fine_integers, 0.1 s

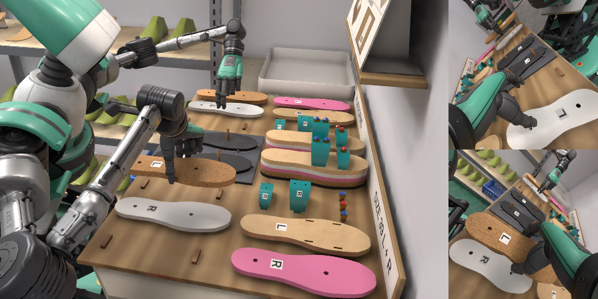R 387 -126 121, 0 -1 -100, 28 96 -1, 69, tips 16 5 125, 24 87 126, 7 90 125, -10 43 56, -22 41 51. L 521 324 85, 0 0 -100, 28 96 0, 85, tips 15 4 124, 23 -97 125, 6 -97 126, -10 -40 66, -21 -39 60. Base. Camera 434 -835 581, 6 86 -51, 100 -7 0
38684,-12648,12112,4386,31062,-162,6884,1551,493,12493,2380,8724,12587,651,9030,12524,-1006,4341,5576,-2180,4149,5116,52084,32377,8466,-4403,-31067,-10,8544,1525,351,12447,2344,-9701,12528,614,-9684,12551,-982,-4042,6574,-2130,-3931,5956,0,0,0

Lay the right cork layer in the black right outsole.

40304,-7440,11873,4394,31007,-114,5393,1635,3413,12189,2273,7402,12562,630,7385,12253,-1019,4372,5550,-2110,4061,5200,53389,37503,8521,-4401,-31078,-26,8614,1532,405,12484,2350,-9709,12524,611,-9706,12551,-984,-4048,6580,-2104,-3931,5966,8,3,1
